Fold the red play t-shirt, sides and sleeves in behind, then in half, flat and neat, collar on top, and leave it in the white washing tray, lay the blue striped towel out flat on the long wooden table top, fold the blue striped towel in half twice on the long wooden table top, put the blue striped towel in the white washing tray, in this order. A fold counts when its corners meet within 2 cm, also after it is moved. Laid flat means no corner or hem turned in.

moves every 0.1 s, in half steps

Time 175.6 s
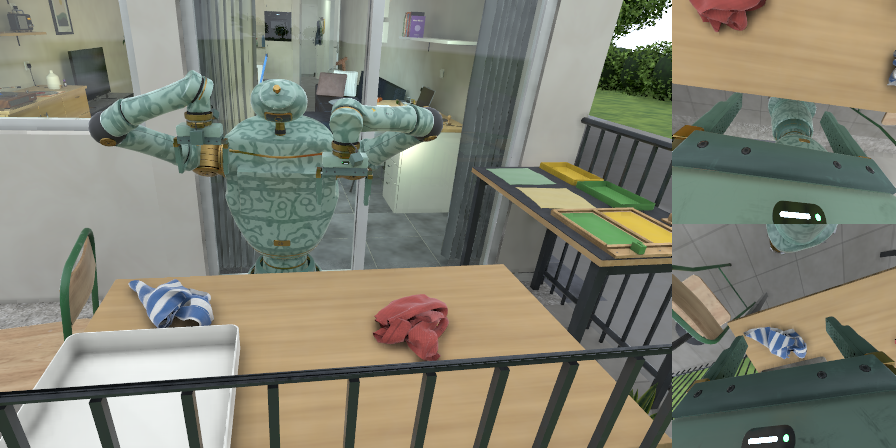C527 R415598521500600499600500504110e349572530 L509607496500600500400500496110e567563539

hold
B501502500
B504508500
L501500502 B508516500
R504500499 L504500499 B512523500
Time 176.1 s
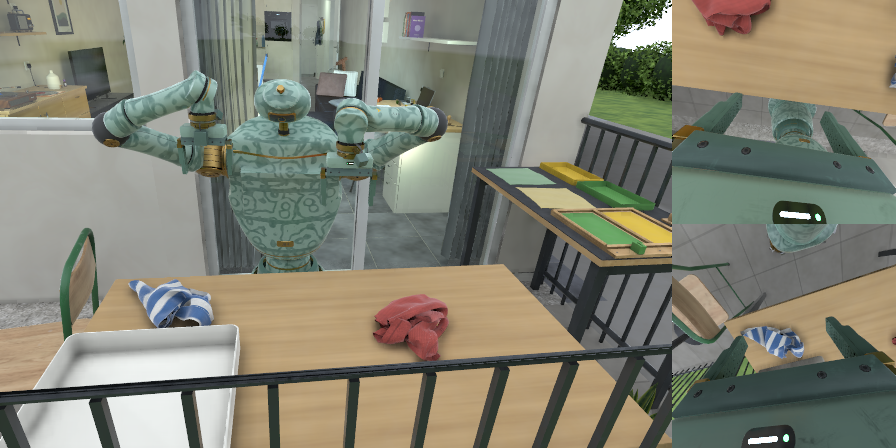C527 R419598519500600499600500504110e353572529 L513607494500600500400500496110e571563537

B515530499
B518535499
B520539499
B521542499
B522544499
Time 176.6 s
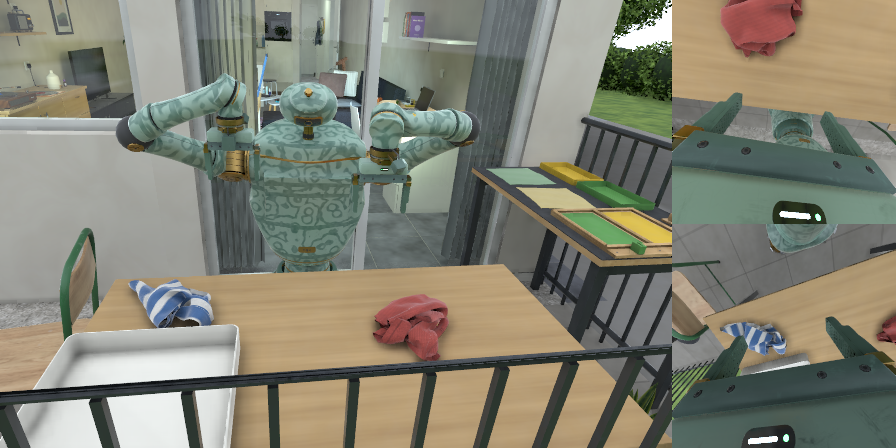C527 R440598509500600499600500504110e372572520 L534607484500600500400500496110e590563528

R501498502 B522544500
B521541500
B520538499
B517534499
B514529499
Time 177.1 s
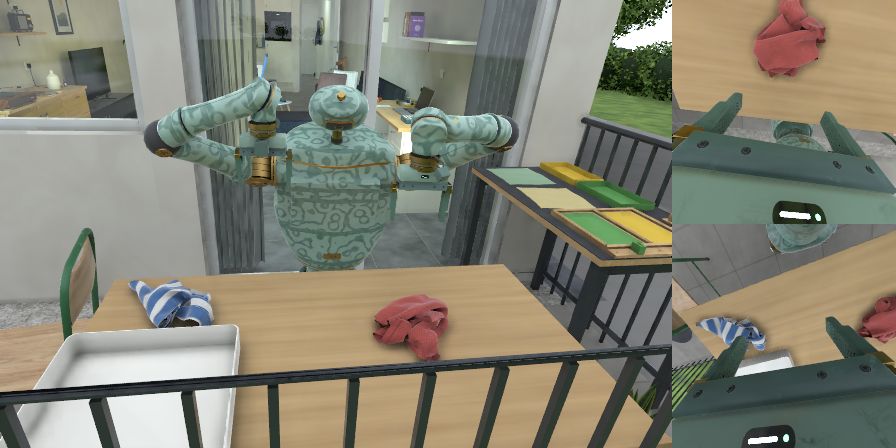C527 R461598500500600500600501504110e394572510 L555607474499600500400499496110e612563517

B511521500
B507514500
hold
hold
hold
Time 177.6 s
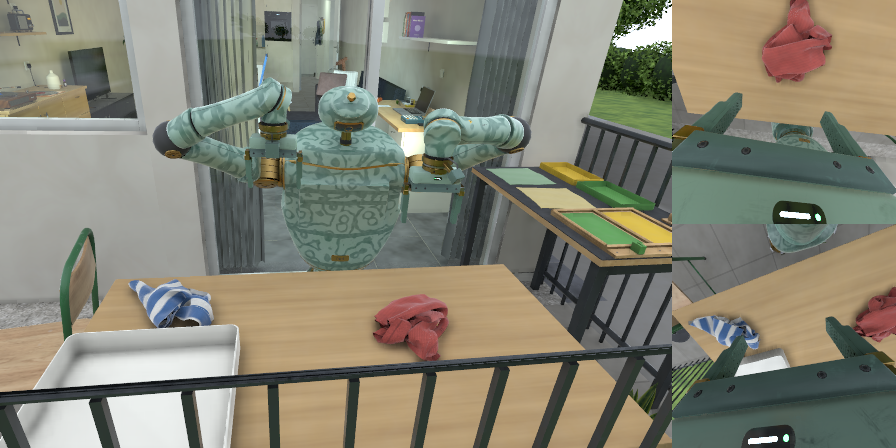C527 R465598498500600499600500504110e400572508 L560607472500600500400500496110e618563514

hold
hold
hold
hold
L492514493
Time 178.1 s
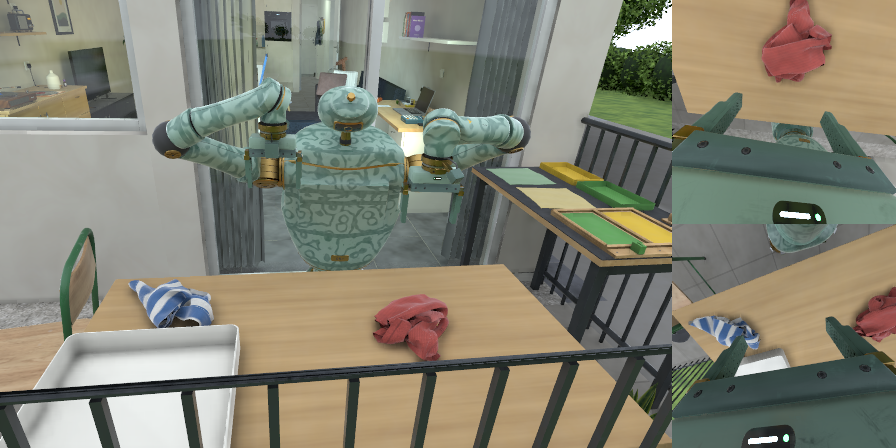C527 R465598498500600499600500504110e400572508 L560607472500600500400500496110e618563514

L485534483
L478550477
L474558472
L471564467
L470570465
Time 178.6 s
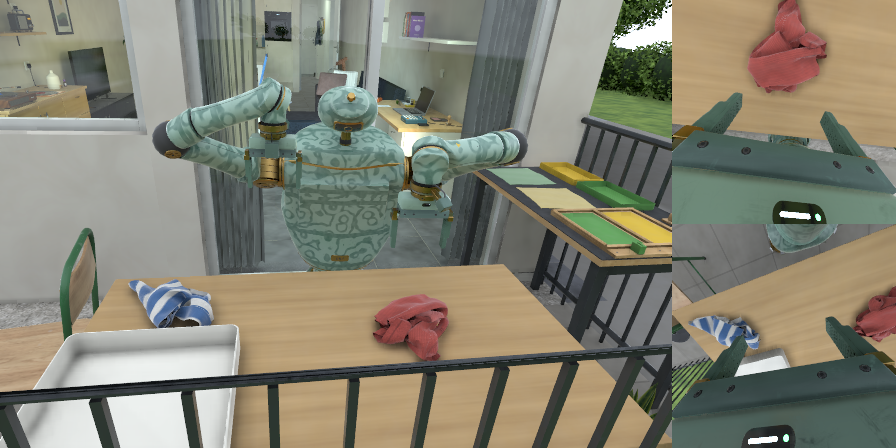C527 R465598498500600499600500504110e400572508 L554621465500600500400500496110e614569506

L467574465
L467572465
L471564467
L473558470
L478548477
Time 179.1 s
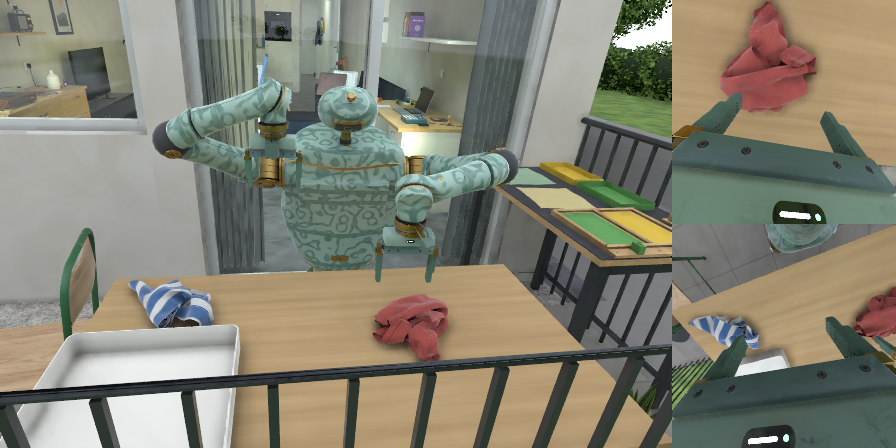C527 R465598498500600499600500504110e400572508 L545640455500600500400500496110e606579496

L483538483
L491520492
L498504497499500498500
L500498500
hold
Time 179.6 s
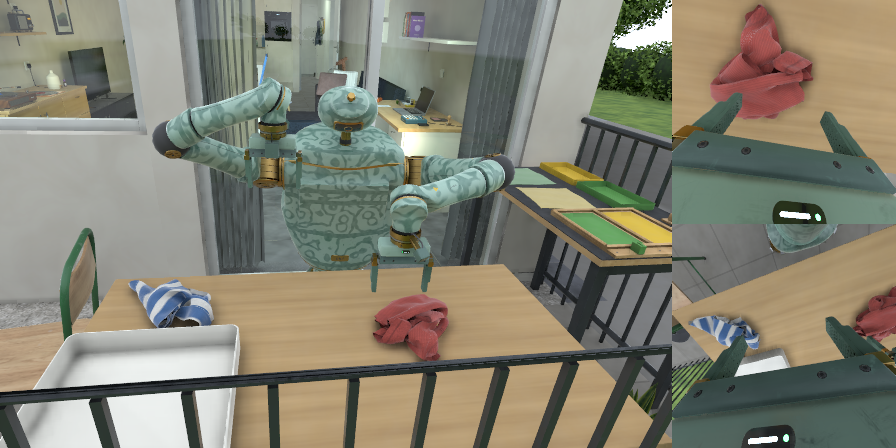C527 R465598498500600499600500504110e400572508 L543644453500600500400500496110e603582493

L500500500500498500495
L507502490500494500500
L515506477500490500494
L522510466500484500500
L526512458498480501495
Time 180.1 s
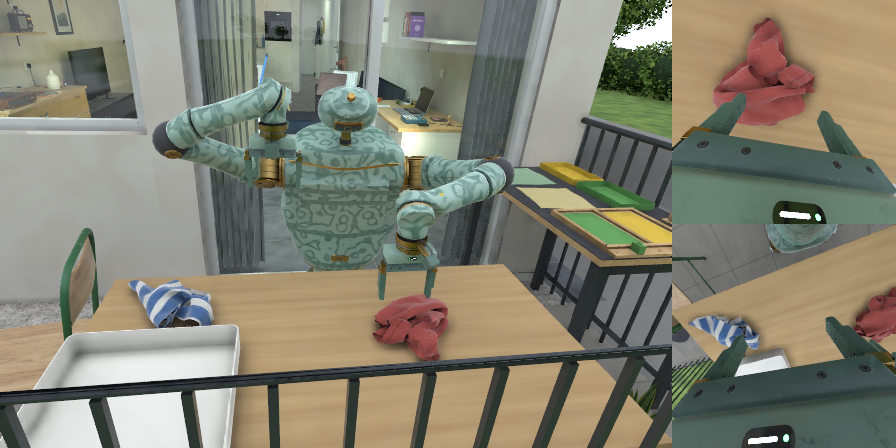C527 R465598497500600499600500504110e400572508 L547646448500600500401500487096e603583493

L529514451498478501500
L531516450500478500495
L532516452500478500500
L530518456499478498495
L523518463499480498500
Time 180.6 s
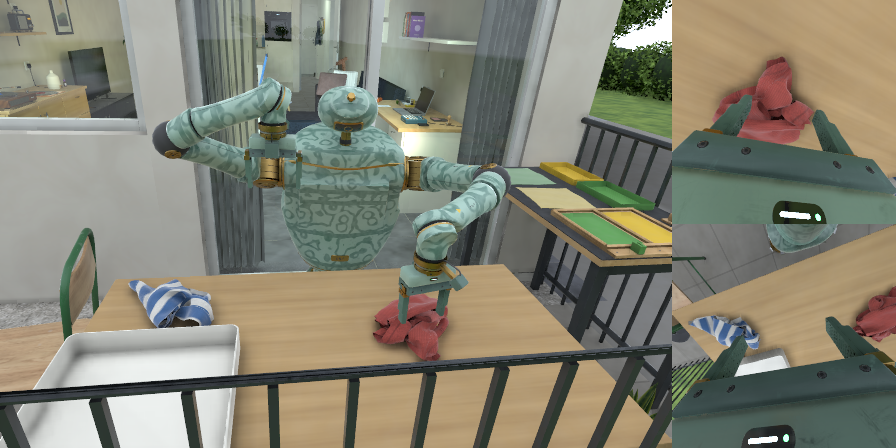C527 R465598498500600499600500504110e400572508 L555651435500600501406500467086e601588490

L517520473497484500500
L513524481498488501500
L509528488500490500496
L504534492500490500500
L504534492499492498500
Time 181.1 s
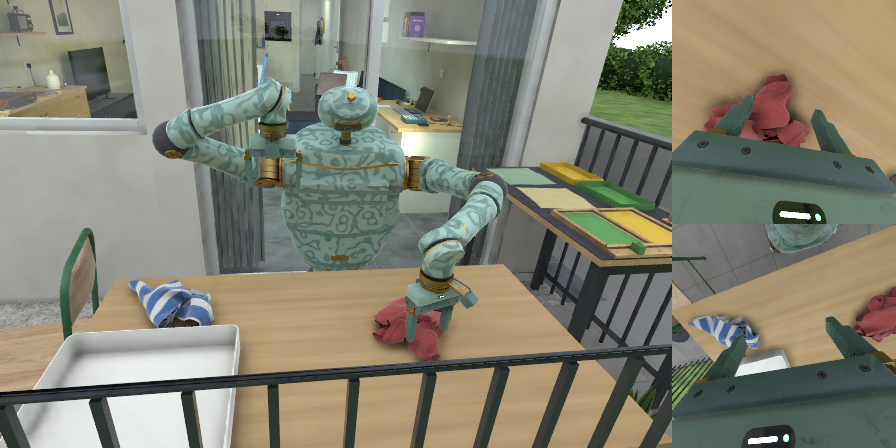C527 R465598498500600499600500504110e400572508 L557659430500600500410500457082e599592489

L504530495499494498500
L503522498498494501500
L502512499
hold
hold
hold
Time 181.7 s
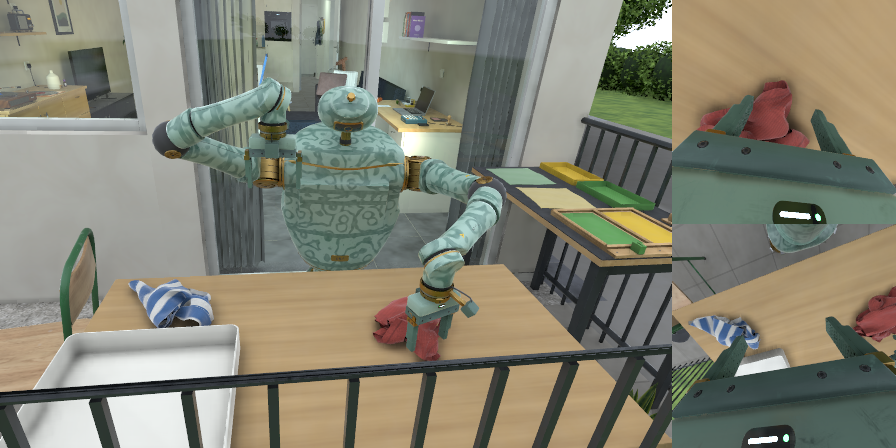C527 R465598498500600499600500504110e400572508 L558663429500600500411500454082e599595488

hold
hold
L501496502
hold
L500498503
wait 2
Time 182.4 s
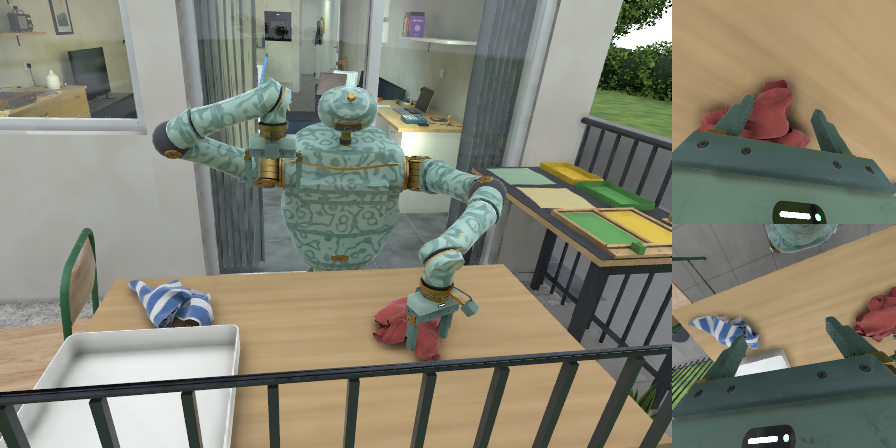C527 R465598498500600499600500504110e400572508 L558663430500600500411500454082e599595488

L500506500
L501514502
L501520502
L501524502
L501528502
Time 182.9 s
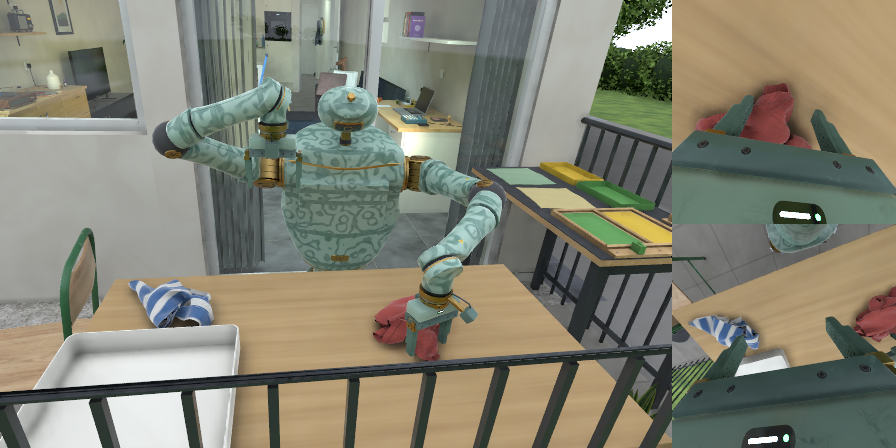C527 R465598498500600499600500504110e400572508 L558668430500600500411500454082e599597488

L501530502
L500528500
L501526502
L501520502
L501514502
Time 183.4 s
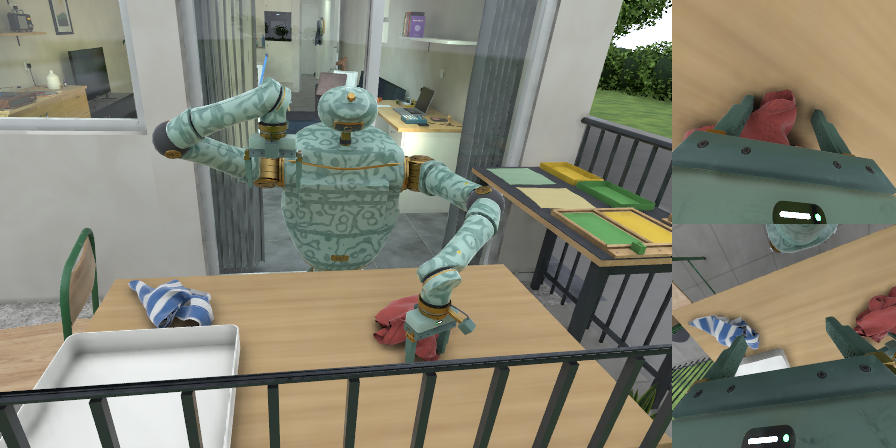C527 R465598498500600499600500504110e400572508 L558674430500600500411500454081e599602487

L501510502
hold
hold
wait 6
L501502502502500499484
L501496502502500499468
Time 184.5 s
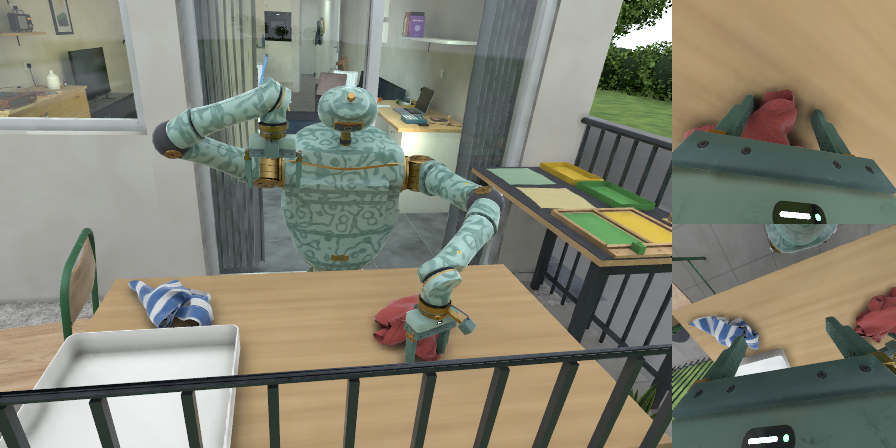C527 R465598498500600499600500504110e400572508 L558674430500600500411500454064e599602487

hold
hold
hold
hold
L500498500
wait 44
L498498501500500500490
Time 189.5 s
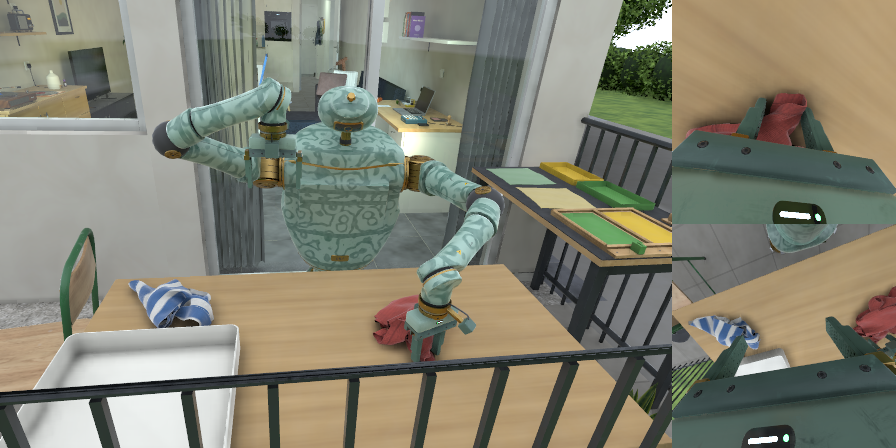C527 R465598498500600499600500504110e400572508 L558674430500600500411500454049e599601487

L498498501500500500490
L501498502497500500490
L501498502497500500490
L501498502500500500490
L500498500500500500503
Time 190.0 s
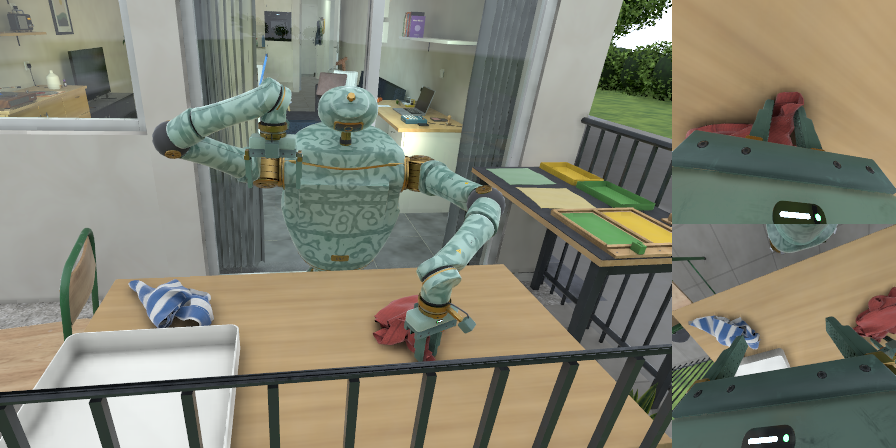C527 R465598498500600499600500504110e400572508 L558673430500600499411500454029e599601487

L498500501
L498500501500500500490
L501498502500500500490
L501498502500500500490
hold
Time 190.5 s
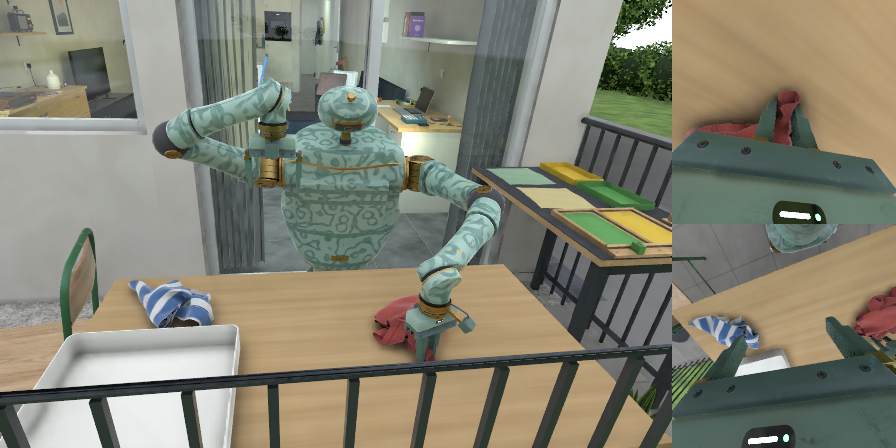C527 R465598497500600499600500504110e400572508 L558673430500600500411500454022e599601487

hold
hold
L498500501500500500493
L498498501500500500493
hold
hold
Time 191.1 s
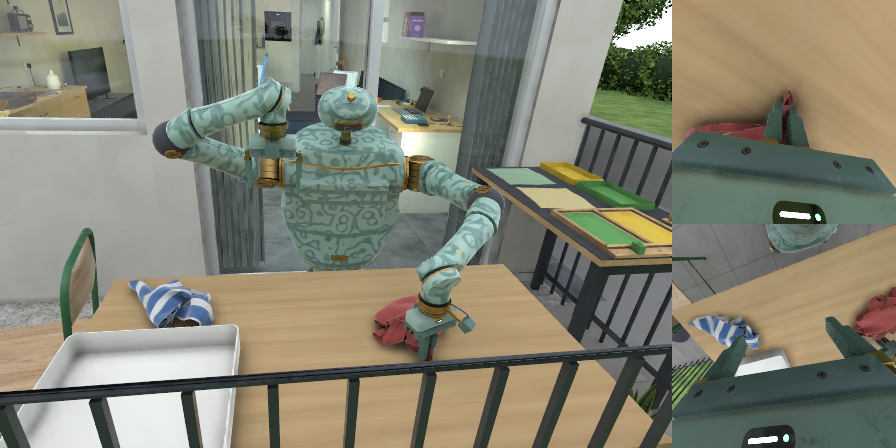C527 R465598498500600499600500504110e400572508 L558673430500600500411500454007e599601487

hold
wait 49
L500486503
L498472504
L498458507
L498448507
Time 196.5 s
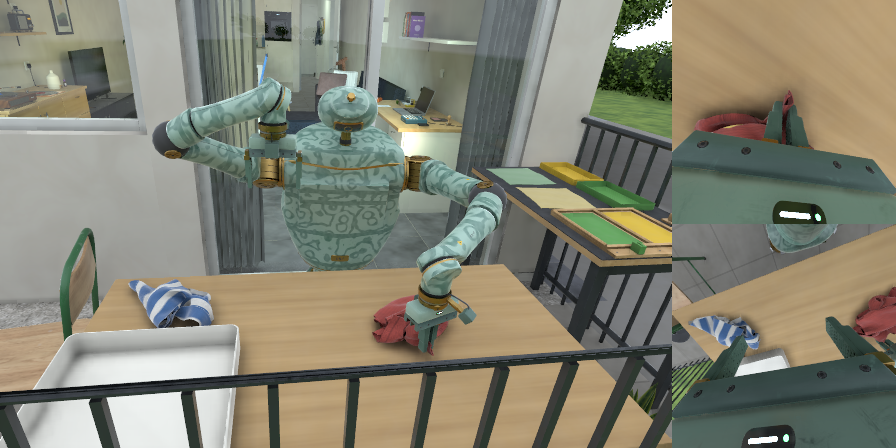C527 R465598498500600499600500504110e400572508 L558667431500600500411500454007e600598488

L496442508
L497440510
L495440511
L495440511
L494440512e499462508
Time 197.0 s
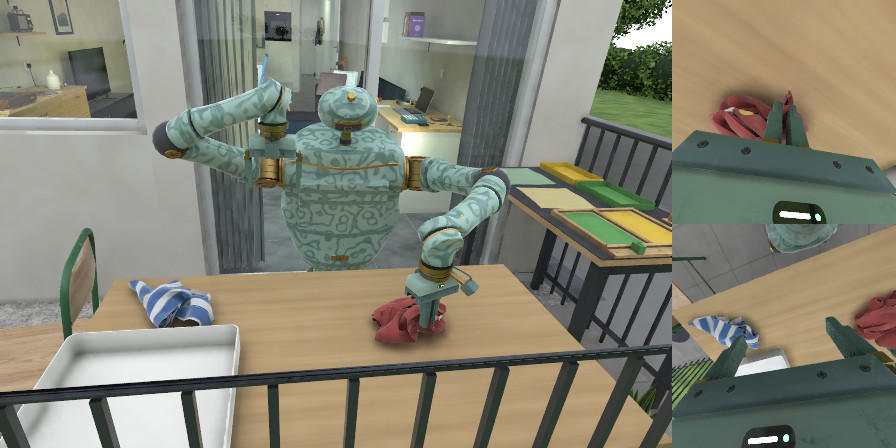C527 R465598497500600499600500504110e400572508 L557651433500600499411500454007e601590490

L491436514500502500500e498458511
L487434517497504500500e498460511
L486430518496504498500e498458514
L484428522494506499500
L482426523494508499500
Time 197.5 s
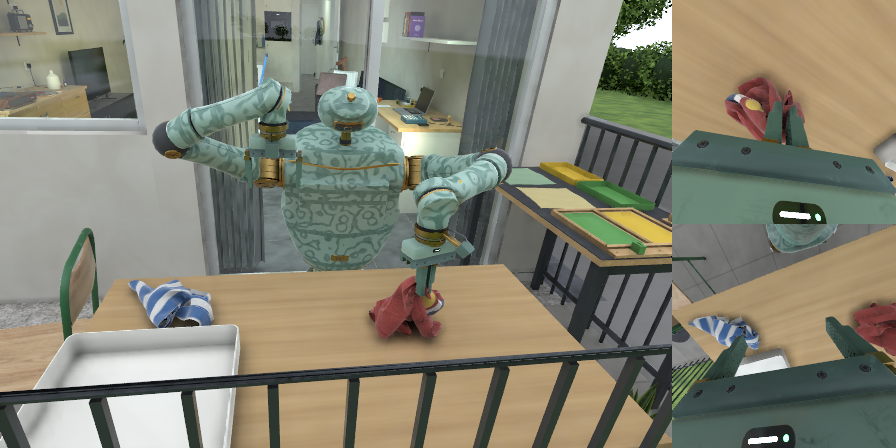C527 R465598498500600499600500504110e400572508 L553633438501600496409499458007e601578494

L481424524494508499500
L479420525492508499500
L477420527492508499500
L479422525492510499500
L477424527490510497500
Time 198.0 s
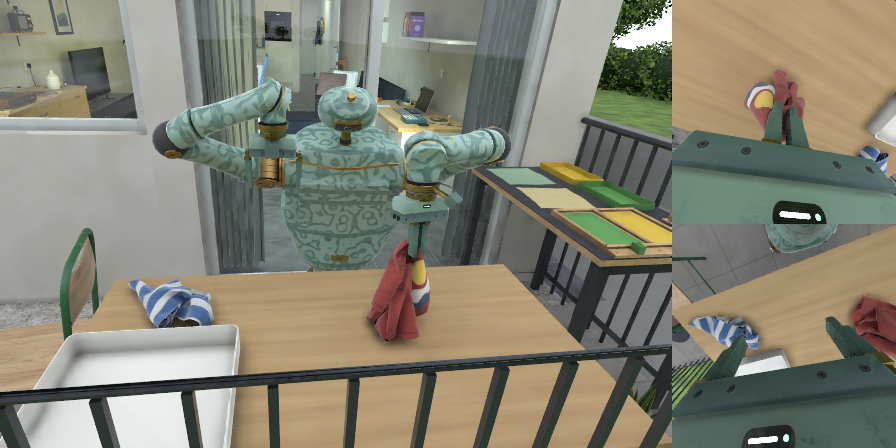C527 R465598497500600499600500504110e400572508 L547612444501599488406497466007e600567499

L476424525490510497500
L478428524492510499500
L478432524492510499500
L479436523492508499500
L481440521492508499500
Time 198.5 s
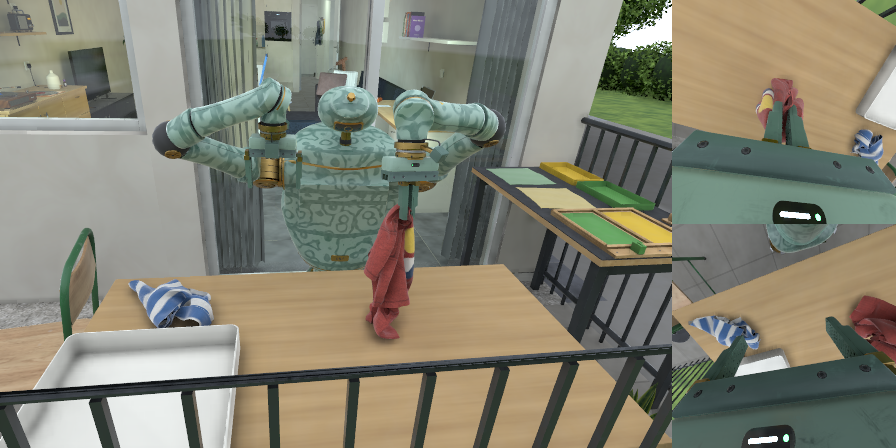C527 R465598498500600499600500504110e400572508 L541594450502598479404496474007e597557505

L484448519492508499500e492482513
L486454518494506499500e492490506
L488462514496504501500e492490506
L491470512497504500500e492490506
L495482506
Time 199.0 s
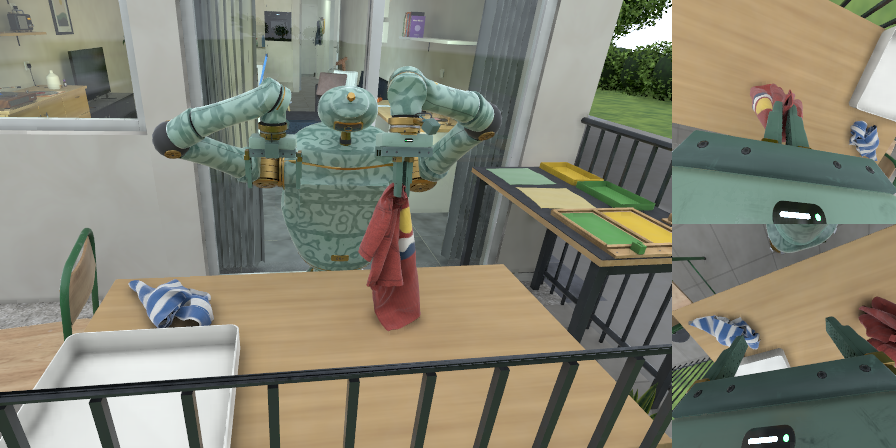C527 R465598498500600499600500504110e400572508 L538584454501597474402496479007e595553508

hold
hold
L501500502
hold
hold
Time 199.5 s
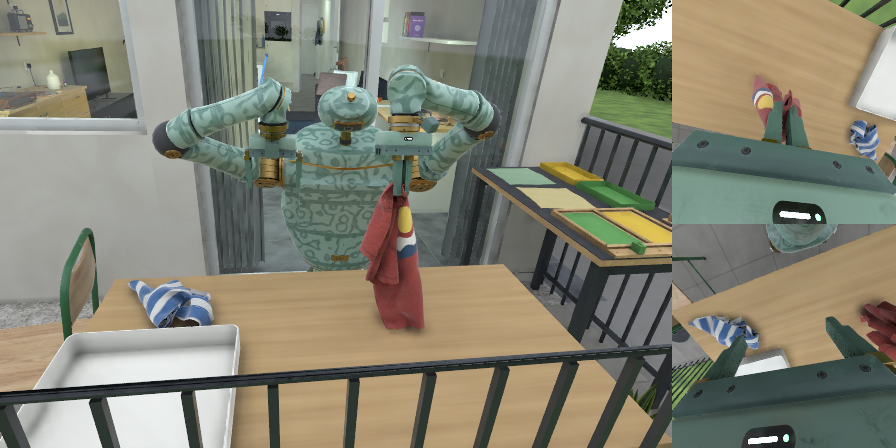C527 R465598498500600499600500504110e400572508 L538584454501597475402496479007e594553508

hold
hold
hold
hold
hold
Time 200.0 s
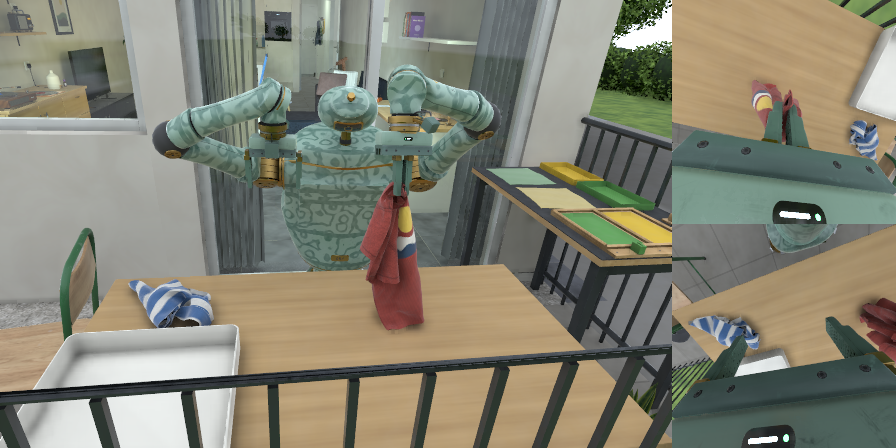C527 R465598498500600499600500504110e400572508 L538584454501597475402496479007e594553508

hold
hold
hold
hold
hold
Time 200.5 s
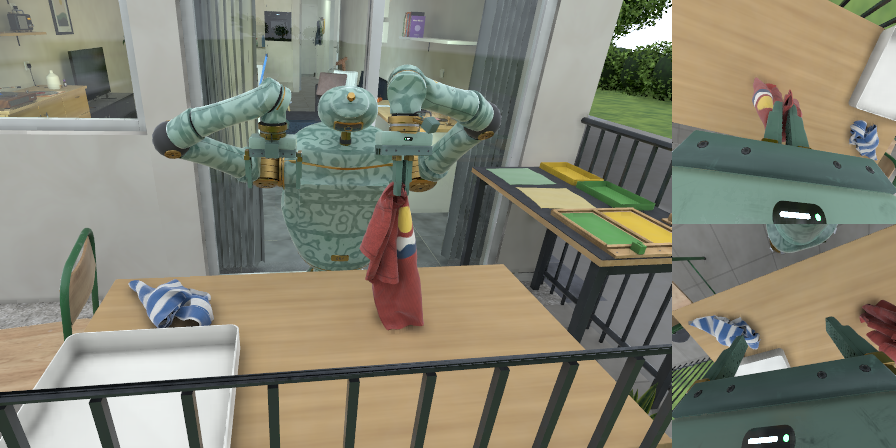C527 R465598498500600499600500504110e400572508 L538584454501597475402496479007e594553508

R504502499503504498500 L502498503497504500500
R508506497506508495496 L502496503496506498500
R511508495508512491500 L502494503496508498500
R512510493510514490497 L501494504497508500500
R514510492510516490500 L502494506497510500500
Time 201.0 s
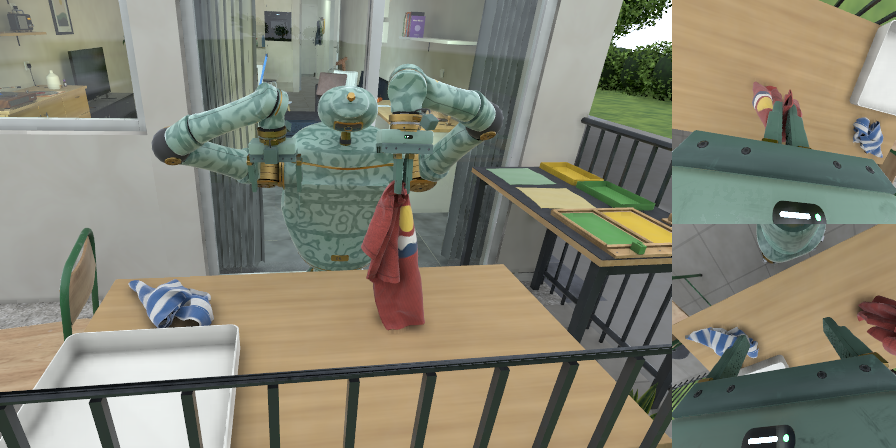C527 R468600496506600506600494494103e400576505 L539583455500596472401496485007e596553508

R517510490512516489500 L504494505496512498500
R519512489513518488500 L504492505495512496500
R519514489513520488496 L504492505496512498500
R519514489515522487500 L502490506494514499500
R521514487515522484500 L505492506493516498500
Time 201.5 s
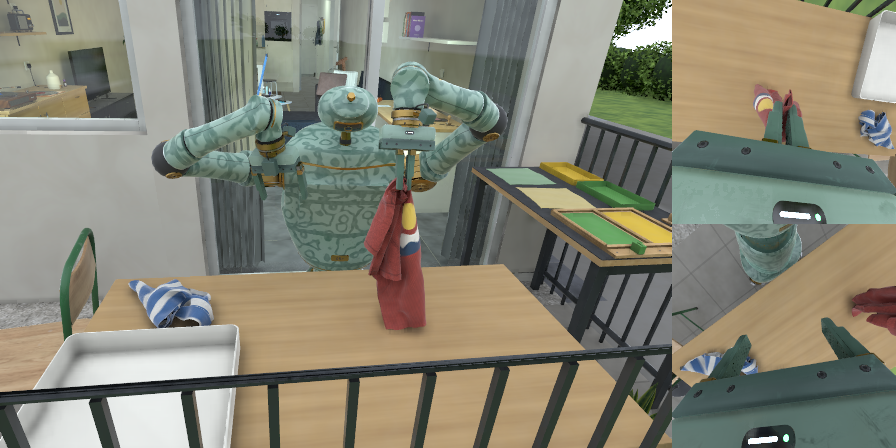C527 R472603493518597516596486477099e401583501 L539581455499595468400497496007e599554509

R522516486515522484500 L505492506493516498500
R523516483517524485495 L502490506493516498500
R523516483518524484500 L502490506495516496500
R525516484519524481500 L503490508495516496500
R524516482519526481500 L505490506493518498500
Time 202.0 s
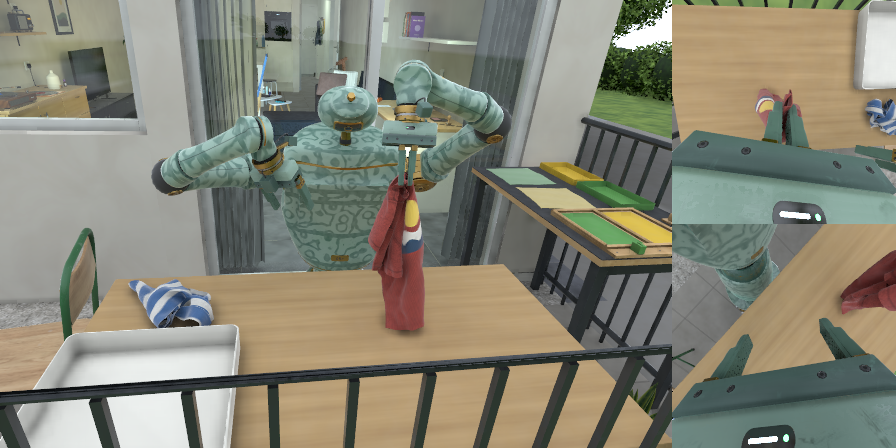C527 R479608488539588526584477451094e400594499 L540579457496592462401501513007e602555509

R526516481519528481496 L505490506493518498500
R526516481517526483500 L503490508493518498500
R526516481517526483500 L503488508493518498500
R524514482519526481500 L503490508493518498500
R526514481519526481496 L503490508493516498500
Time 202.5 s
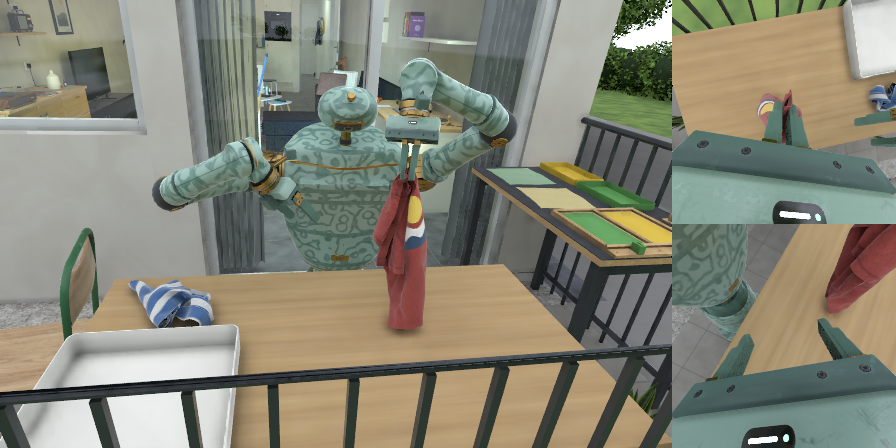C527 R486612483560575528565475428086e399605498 L541577458491590457405504529007e606557510

R525516479520526483500 L503490508493516498500
R525516479520526483497 L503488508493518498500
R525514479517526483500 L503490508493518498500
R523514481517526483500 L503490508493516498500
R520512480515526484500 L505490506495516496500
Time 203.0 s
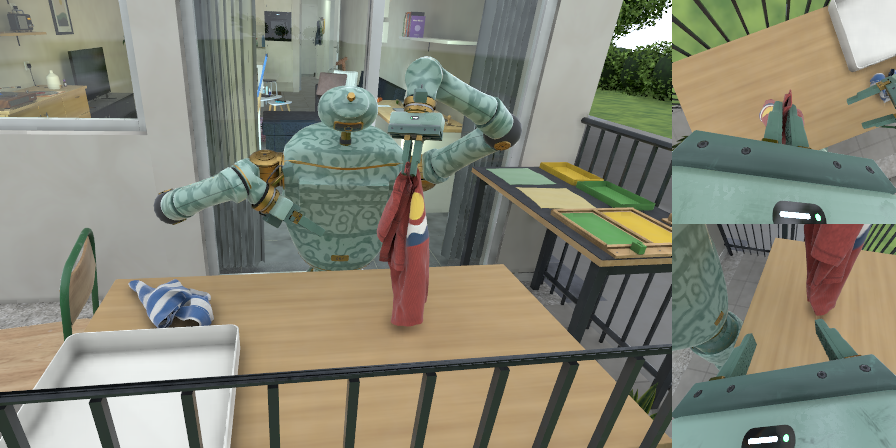C527 R493616477577560523542480411083e398615500 L542574460486587453410509543007e609560510

R520512480515524484496 L503490508495516496500
R520512480515522484500 L502492506493516498500
R519512481517522485500 L502492506493514498500
R520512483515520487500 L502492506495514496500
R517510485513518488495 L502492506496512498500
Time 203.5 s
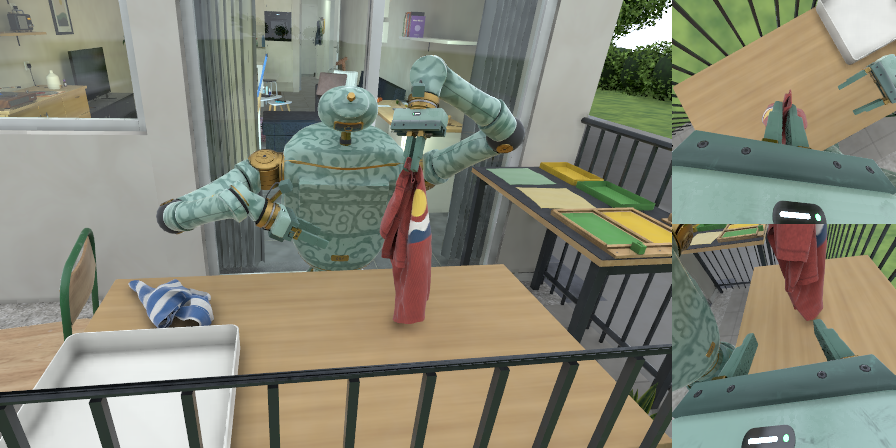C527 R498619471588546515521490403074e397624503 L543572461482585451418514555007e612561510

R515510487512518489500 L502492506496512498500
R514508485510518490500 L502492506496510498500
R511506487510514490500 L502494506496510498500
R510506490508512491496 L502496503496508498500
R508506491507512492500 L502496503497506500500
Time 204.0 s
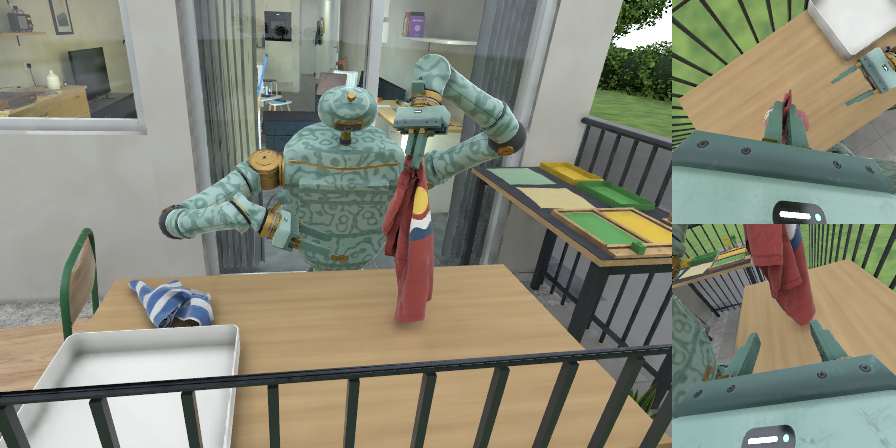C527 R502621468593537506507498400070e397629505 L544571462479584450423517561007e613563510

R507504492505510494500 L501494504497506500500
hold
R503500500
hold
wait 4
R500498503
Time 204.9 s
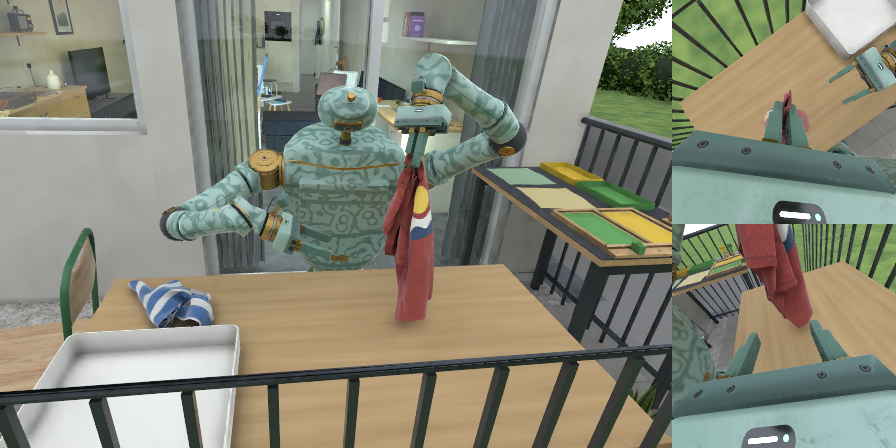C527 R502622467594535504504500400070e397630505 L544570462478583449424518563007e614563510

hold
hold
hold
R514492502500500500503
R528482504500500497505
R542474506
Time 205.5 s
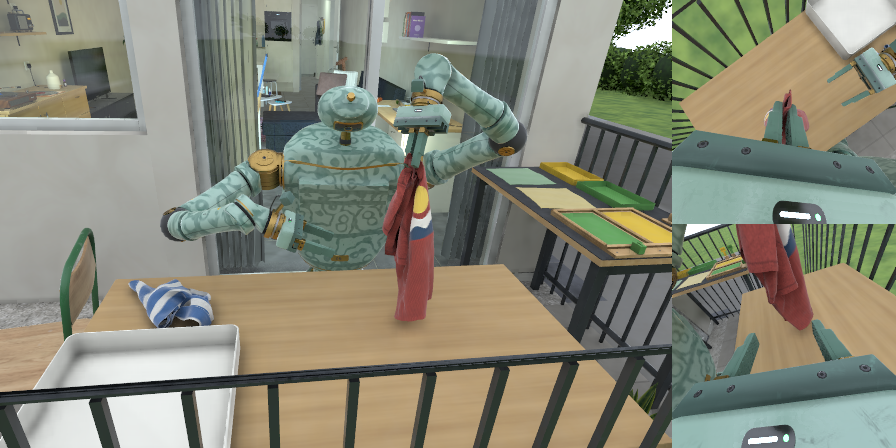C527 R504621467594534504504500400075e399630503 L543570462478583449424518563007e614563510

R548472507500500497500
R550468508
R549468506499500496505
R542474504
R532480504
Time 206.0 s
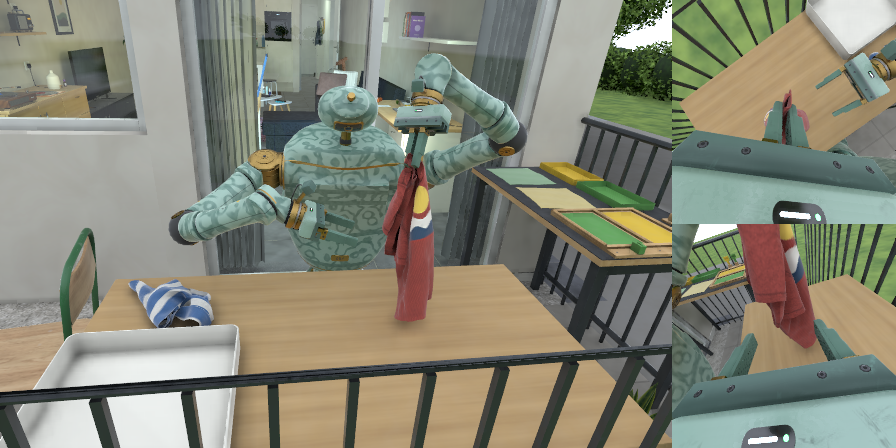C527 R517613469595532504504500400080e408628495 L544570462478583449424518563007e614563510

R517488503
R505496504
hold
hold
R514494505500500497500
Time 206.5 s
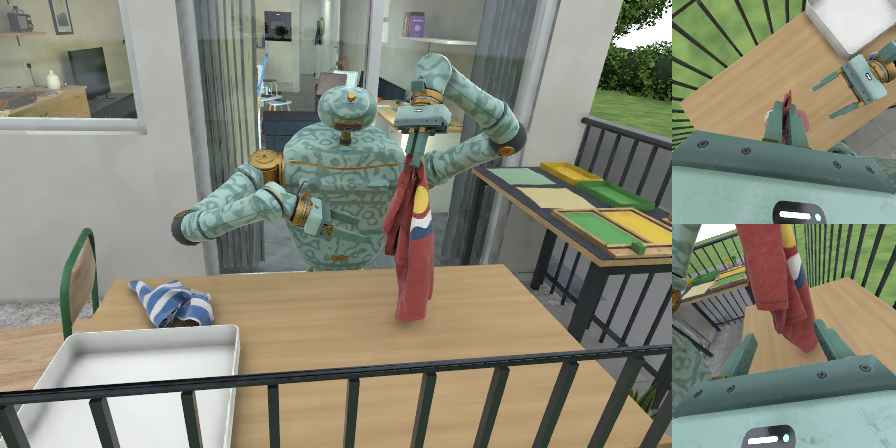C527 R520611469595531504504500400080e409628494 L544570462478583449424518563007e614563510

R528488511499500496500
R542484516499500496500
R549482519501500494500
R547482517501500494500
R543488515499500496500
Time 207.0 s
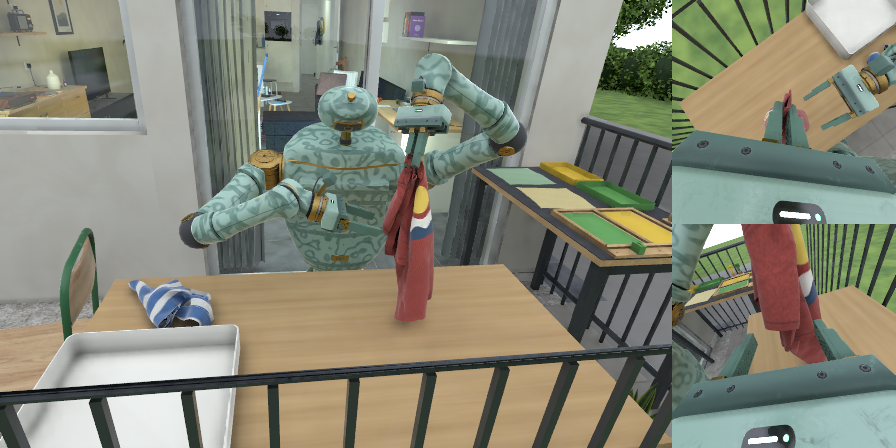C527 R530608473596527504505500400080e417627490 L544570462478583449424518563007e614563510

R537494510
R532496506
R528498504e519490489
R525500504
R520500503
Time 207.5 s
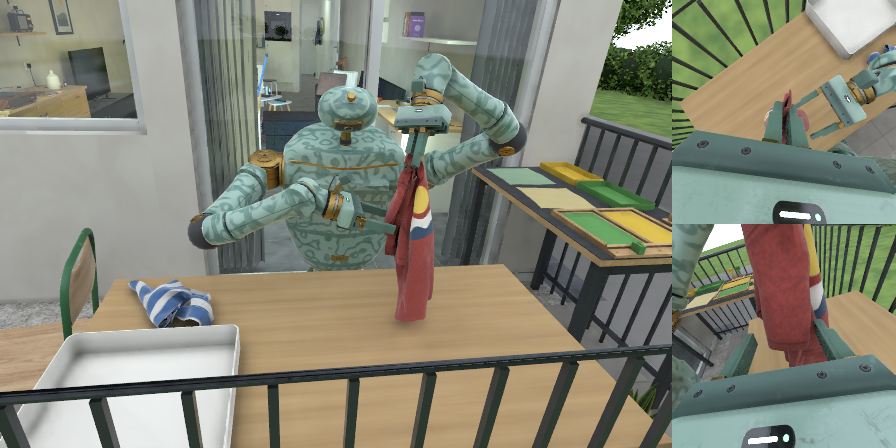C527 R538607474596526504505500400080e423626486 L544570462478583449424518563007e614563510

R512500503
hold
R501498502
hold
R500500500500502500484
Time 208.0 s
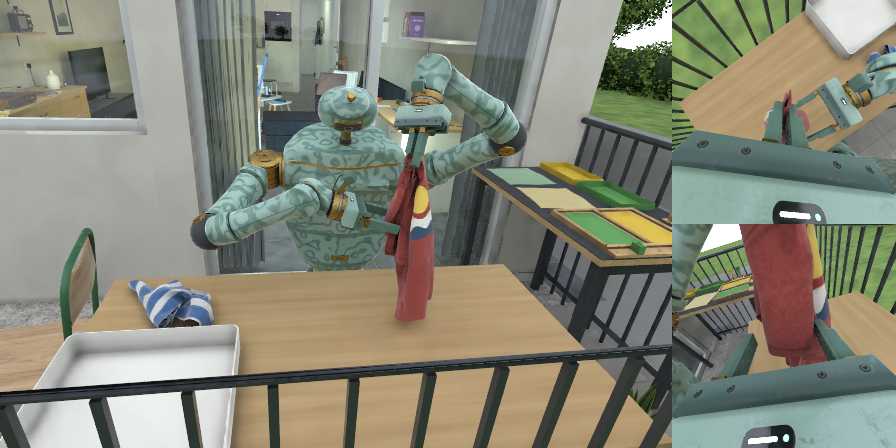C527 R541607474596526504504500400080e424626486 L544570462478583449424518563007e614563510

hold
R500500503500500500500
R500498503
R500498503500500500484
hold
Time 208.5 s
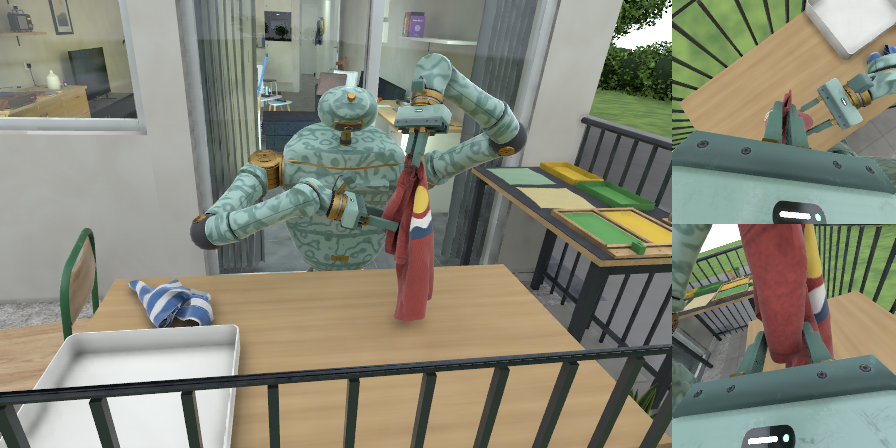C527 R541607474596526504504500400048e424626486 L544570462478583449424518563007e614563510

hold
hold
R500498500500500500490
R500498500500500500490
R501498502500500500490
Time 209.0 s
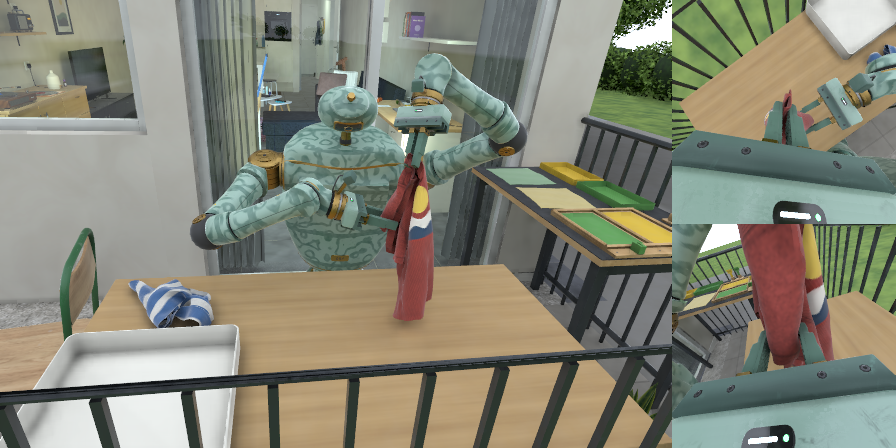C527 R541607474596526504504500400038e424626486 L544570462478583449424518563007e614563510

R500500503500500500490
hold
R500500500500500500504
R500498500500500500490
R501498502500500500490
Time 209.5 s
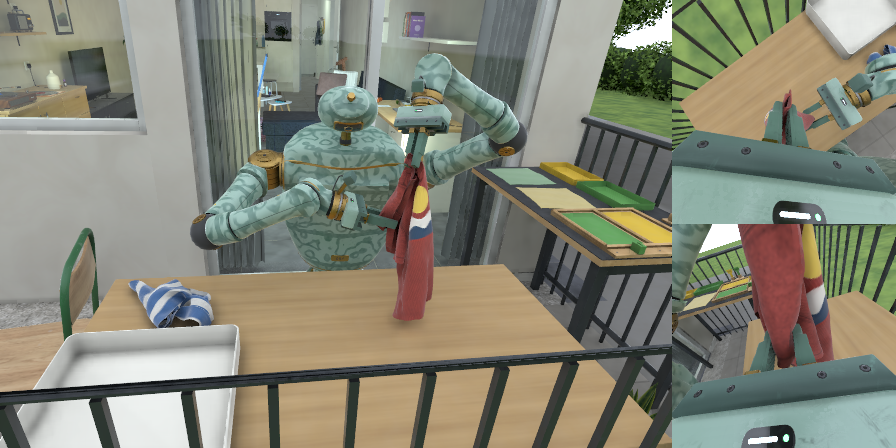C527 R541607474596526504504500400018e424626486 L544570462478583449424518563007e614563510

R500498503500500500490
R500500503500500500490
hold
R500498500500500500504
R500498500500500500494
